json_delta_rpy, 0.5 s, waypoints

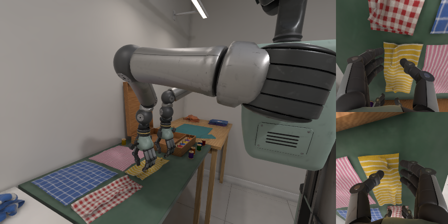R 528 -217 60, 2 0 -100, -99 10 -2, 37, tips 0 -28 145, 23 26 147, 0 27 147, -23 26 147. L 541 -38 59, 0 0 -100, 100 -10 0, 36, tips 0 28 145, 23 -27 146, 0 -26 147, -23 -27 146. Base. Camera 114 557 437, 45 -88 -16, -88 -47 5

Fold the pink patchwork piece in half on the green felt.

{"right": {"position": {"x": -33.7, "y": 12.3, "z": 28.3}, "rotation": {"roll": 0.0, "pitch": 0.1, "yaw": 0.0}, "grip": 0.30, "thumb": {"thumb_x": 0.0, "thumb_y": -0.3, "thumb_z": 0.0}, "index": {"index_x": 0.0, "index_y": 0.2, "index_z": 0.2}, "middle": {"middle_x": 0.0, "middle_y": 0.1, "middle_z": 0.2}, "ring": {"ring_x": 0.0, "ring_y": 0.6, "ring_z": 0.5}}, "left": {"position": {"x": -33.5, "y": 12.2, "z": 29.0}, "rotation": {"roll": 0.0, "pitch": 0.1, "yaw": 0.1}, "grip": 0.30, "thumb": {"thumb_x": 0.0, "thumb_y": 0.5, "thumb_z": -0.1}, "index": {"index_x": 0.0, "index_y": 0.0, "index_z": -0.3}, "middle": {"middle_x": 0.0, "middle_y": -0.3, "middle_z": -0.3}, "ring": {"ring_x": 0.0, "ring_y": -0.3, "ring_z": -0.1}}, "base": {"forward": 0.3, "left": 0.5, "turn_left": 0.0}}
